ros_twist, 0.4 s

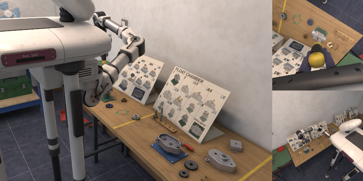R 559 422 305, 6 -11 -99, -66 74 -12, 31. Base. Camera -163 -848 753, 56 71 -43, 80 -60 6

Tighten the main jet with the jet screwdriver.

twist: {linear: {x: 0.000, y: 0.005, z: -0.010}, angular: {x: 0.00, y: 0.00, z: 0.01}}
gripper: {position: 0.022}
cmd_vel: {linear: {x: 0.000, y: 0.000}, angular: {z: 0.000}}
